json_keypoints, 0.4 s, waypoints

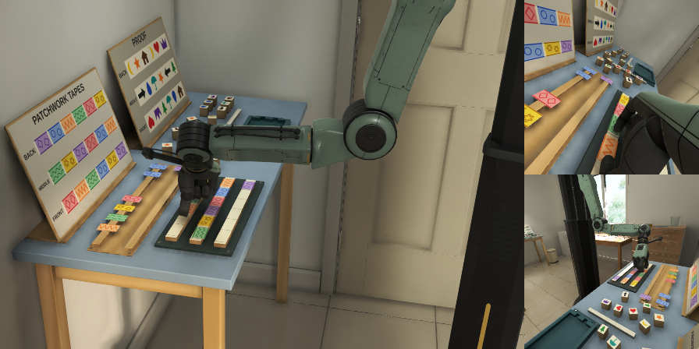R 564 59 824, 16 1 -99, 27 -96 3, 26, tips 22 25 128, 22 88 130, 8 52 89, -13 48 79. Base. Camera -183 1212 1565, 40 -81 -43, -89 -45 3
{"arm": {"points": [544.9, 57.5, 942.1, 557.4, 81.5, 822.9, 569.8, 37.0, 824.3], "thumb": [21.7, 24.7, 128.3], "index": [22.1, 87.7, 130.0], "middle": [7.9, 52.2, 89.2], "ring": [-13.3, 48.5, 79.3]}, "base": [0.0, 0.0, 0.000]}

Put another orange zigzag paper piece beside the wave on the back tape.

{"arm": {"points": [550.6, 55.1, 950.8, 550.7, 75.8, 830.8, 577.8, 43.7, 832.6], "thumb": [22.2, 27.1, 128.3], "index": [22.5, 85.3, 130.0], "middle": [7.9, 52.3, 89.4], "ring": [-13.3, 48.5, 79.4]}}
